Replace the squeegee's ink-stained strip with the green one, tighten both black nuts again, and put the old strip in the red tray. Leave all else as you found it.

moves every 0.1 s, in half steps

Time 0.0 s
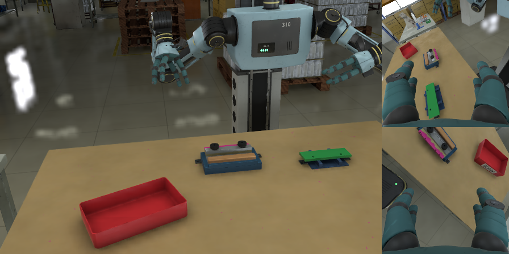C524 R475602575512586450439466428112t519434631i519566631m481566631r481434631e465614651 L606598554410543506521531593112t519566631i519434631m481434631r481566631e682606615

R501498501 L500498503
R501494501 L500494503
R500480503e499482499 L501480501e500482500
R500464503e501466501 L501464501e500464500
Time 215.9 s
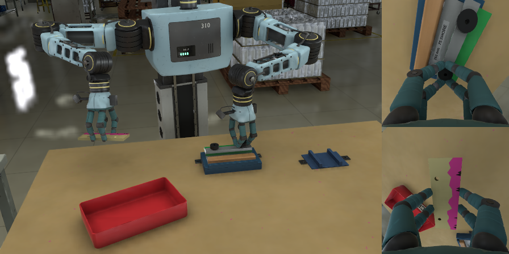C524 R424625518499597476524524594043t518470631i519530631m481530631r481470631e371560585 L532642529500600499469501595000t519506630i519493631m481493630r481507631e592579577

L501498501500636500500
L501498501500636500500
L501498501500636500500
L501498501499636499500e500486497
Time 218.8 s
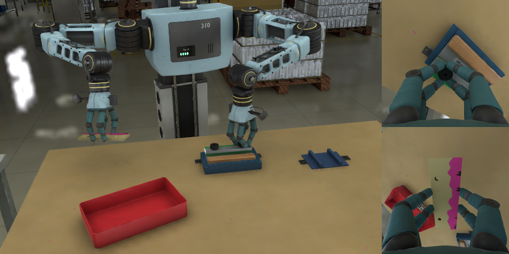C524 R424625518499597476524524594043t518470631i519530631m481530631r481470631e371560585 L532642529500600500433500425004t519510630i519491630m481490630r481510630e591570575

L500498503500386500500t499509501i500491501m500492501r500509501
L501498504499368499500t500504501m500493501
L501498504499364499500i500497500m500498500r500502500e500502500
L501498501500364500500
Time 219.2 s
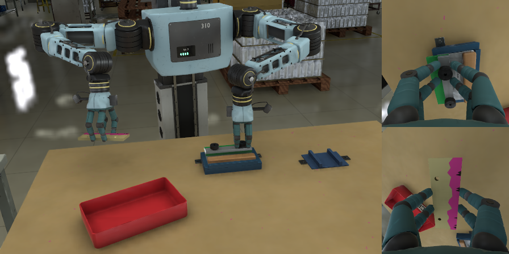C524 R424625518499597476524524594043t518470631i519530631m481530631r481470631e371560585 L532642530501600499505499400017t519516631i519483631m481483631r481517631e591571576

L500500503500364500500m500501500
L501500501500362500500i500501500
L501500501500362500500e496508498
L501500501500362500500
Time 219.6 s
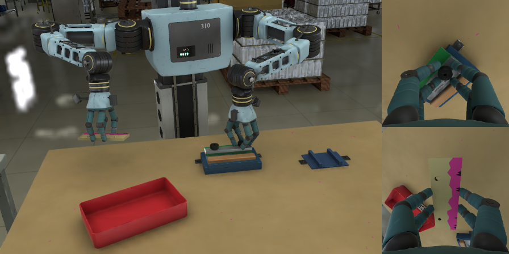C524 R424625518499597476524524594043t518470631i519530631m481530631r481470631e371560585 L532642529501600500578499437016t519516631i519484631m481484631r481517631e591573576

L500498503497362500500
L500500503497362500500e501506501
L503500503500364500500
L503500503500364500500
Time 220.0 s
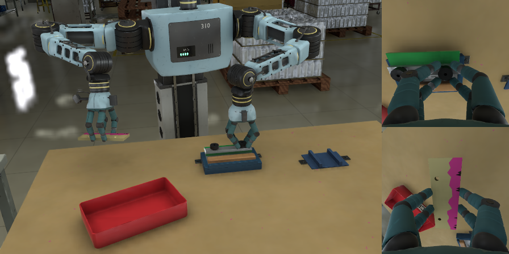C524 R424625518499597476524524594043t518470631i519530631m481530631r481470631e371560585 L532642529501600500599499515016t519516631i519484631m481484631r481517631e591574576

L501498501500364500500
L501498501499362501500e499510501
L501498501499362501500
L501500504499362501500
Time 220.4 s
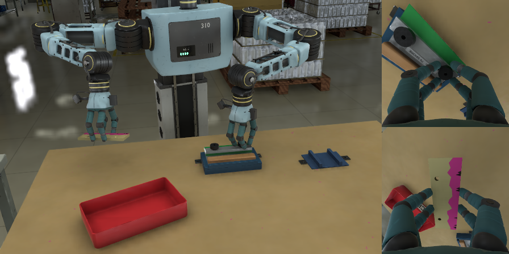C524 R424625518499597476524524594043t518470631i519530631m481530631r481470631e371560585 L532642529500600501555499584016t519516631i519484631m481484631r481517631e591576576

L501500504500362500500
L501500501500362500500e497510500
L501500501500362500500
L501498501499364499500
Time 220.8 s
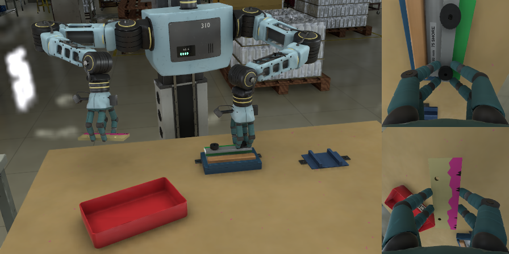C524 R424625518499597476524524594043t518470631i519530631m481530631r481470631e371560585 L532642529500600501474499597016t519516631i519484631m481484631r481517631e591578577

L500498503499364499500
L501498504499364499500e500510503
L500498503499362501500
L501500501497362500500
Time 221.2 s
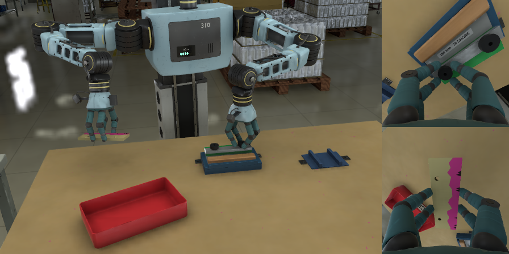C524 R424625518499597476524524594043t518470631i519530631m481530631r481470631e371560585 L532642529500600500411500546016t519516631i519484631m481484631r481517631e591580577

L501500501499362501500e500512503
L503500503500362500500
L503498503500388500500
L501498504500432500500
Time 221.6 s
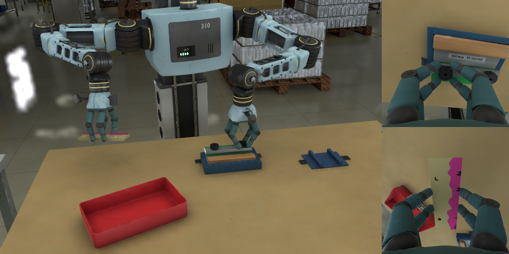C524 R424625518499597476524524594043t518470631i519530631m481530631r481470631e371560585 L532642529500600500404500472016t519516631i519484631m481484631r481517631e591583578

hold
L500500503
L501500501
hold
Lt500494500i500505500m500505500r500494500
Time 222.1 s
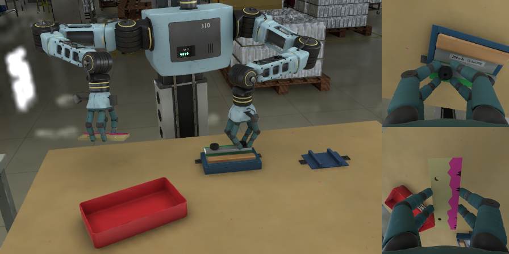C524 R424625518499597476524524594043t518470631i519530631m481530631r481470631e371560585 L532642529500600500406500466016t519516631i519484631m481484631r481516631e591583578

L501500501500502500500
L501500501499504499500t500494500i500505500m500505500r500494500
L500500503499508499500t500494500i500505500m500505500r500494500
L500498503500514500500t500494500i500505500m500505500r500494500
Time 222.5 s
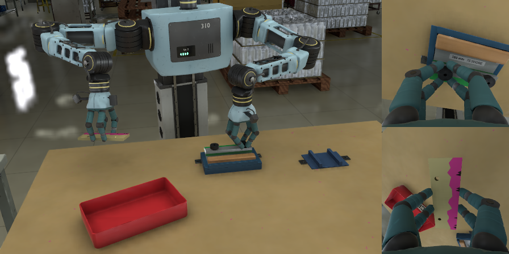C524 R424625518499597476524524594043t518470631i519530631m481530631r481470631e371560585 L532642529500600499405500469002t519508632i519490631m481489632r481510632e591583578

L503498503500520500500t500495500i500505500m500501500r500494500
L503498503500544500500t500498499i500502499m500503499r500497499
L503500503500582500500t500495497i500507496m500508496r500492496
L500500503500614500500t500493496i500512494m500513494r500487493e502482496
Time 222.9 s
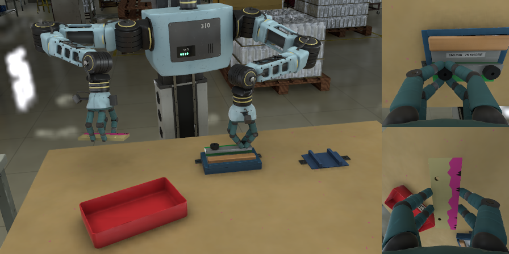C524 R424625518499597476524524594043t518470631i519530631m481530631r481470631e371560585 L532642529500600500400500502000t519506631i519491631m481491631r481508632e591583578

L501498501499630501500t499491496i500514494m500514494r500486493
L501498501499634501500i500513494
L501498501500636500500t499493496
L501498501500636500500e497486494
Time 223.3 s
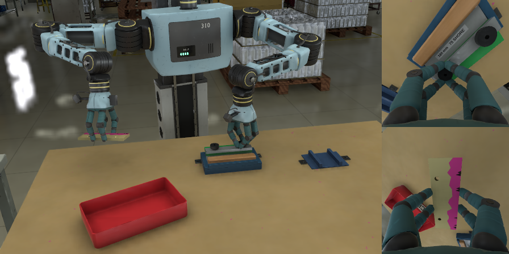C524 R424625518499597476524524594043t518470631i519530631m481530631r481470631e371560585 L532642530500600500433500574000t519505630i519492631m481493630r481507631e592580578

L501498501500636500500
L501498501499636501500
L501498501499636501500e500488497
L501498501499636501500
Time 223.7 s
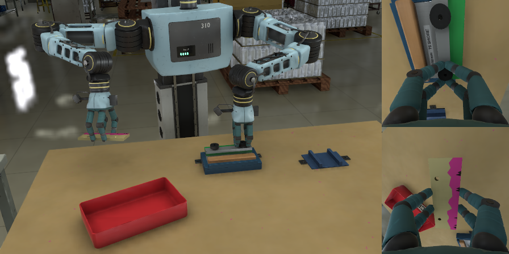C524 R424625518499597476524524594043t518470631i519530631m481530631r481470631e371560585 L532642529499600499509501600000t519505630i519493631m481493630r481507631e592578577

L501496501499636499500
L500498503499636499500e499486496
L500498503500636500500
L501498501500636500500
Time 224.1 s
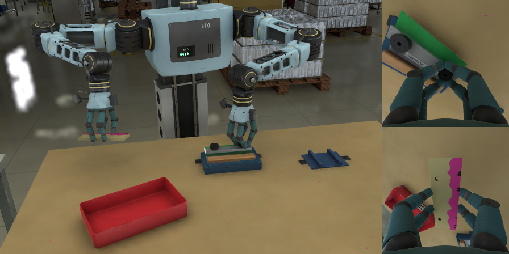C524 R424625518499597476524524594043t518470631i519530631m481530631r481470631e371560585 L532642529499600500579501561000t519505630i519493631m481493630r481507631e592576577

L501498501500636500500
L501498501500636500500e495488494
L501498501500636500500
L501496501500636500500
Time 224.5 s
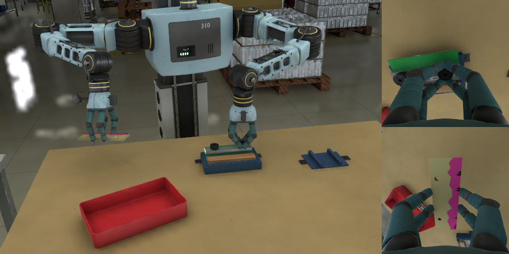C524 R424625518499597476524524594043t518470631i519530631m481530631r481470631e371560585 L532642529499600500598501483000t519505630i519493631m481493630r481507631e592574576

L501498501497636500500
L501498501497636500500e496490496
L500498503499636499500
L500496503500636500500
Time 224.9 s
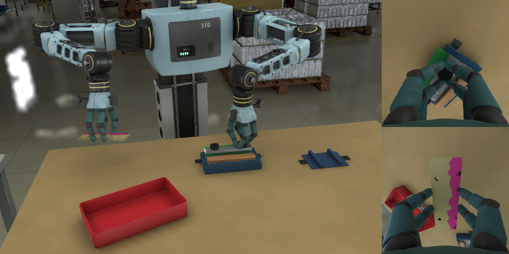C524 R424625518499597476524524594043t518470631i519530631m481530631r481470631e371560585 L532642529500600500554500416000t519505630i519493631m481493630r481507631e591573576

L501498501500636500500
L501498501500638500500e496490496
L500498503497636500500
L500498503497636500500
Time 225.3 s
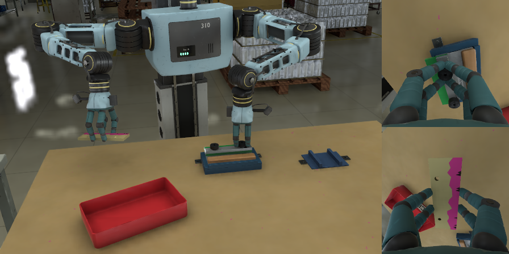C524 R424625518499597476524524594043t518470631i519530631m481530631r481470631e371560585 L532642529500600500474500403000t519505630i519493631m481493631r481507631e591571575

L501498501500636500500
L501498501500612500500e497492497
L501496501500568500500
hold
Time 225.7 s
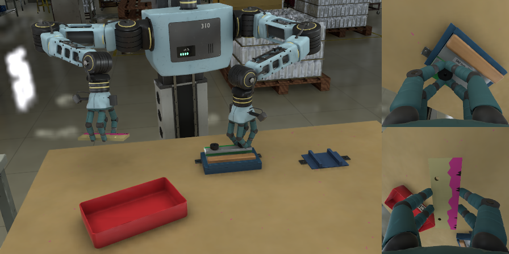C524 R424625518499597476524524594043t518470631i519530631m481530631r481470631e371560585 L532642529500600500424500435000t519505630i519492631m481493630r481507631e591570575

Lt500495499i500508497m500507497r500491496
Lt500495498i500509496m500508496
Lt499494497i500510495m500509495r500489494
R509498489501496501500 L501498501500496500500t499495497i500509495m500508496r500491495
R520498466506490503500 L500498503500488500500t499502499i500502498m500501498r500498498
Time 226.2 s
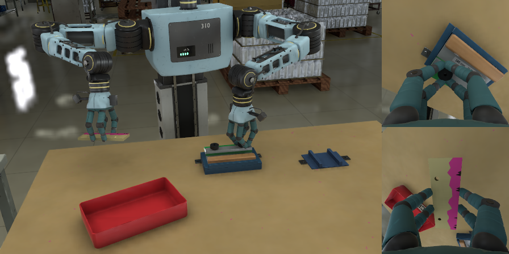C524 R424625518499597476523524594043t518470631i519530631m481530631r481470631e371561584 L532642529500600500424500435000t519505630i519492631m481493630r481507631e591570575

R534500434508480503500 L500498503500466500500t500508501i500495500m500494500r500506500
R547500409510472505500 L501498501500432500500t500510501i500492501m500492501r500508500
R555500394511468506500 L501498501500404500500t500510501i500491501m500492501r500508500
R559500387511466506500 L503498503500390500500t500505500m500493500
